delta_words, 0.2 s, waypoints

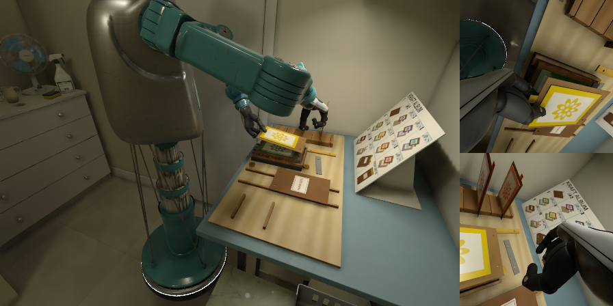R 289 358 739, 0 100 0, 95 0 31, 13, tips 17 27 107, 18 67 108, 6 44 74. L 141 427 870, 65 20 -74, 18 -98 -11, 0, tips 15 -41 123, 21 -53 125, 3 -54 125. Base. Camera 540, 0 52 85, 100 1 0

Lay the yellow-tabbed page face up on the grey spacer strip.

R right 0 open 1t500500500i500499500m500500499 L left 1 down 3 tipaway 0t503464479i497526485m502514493 B500500500
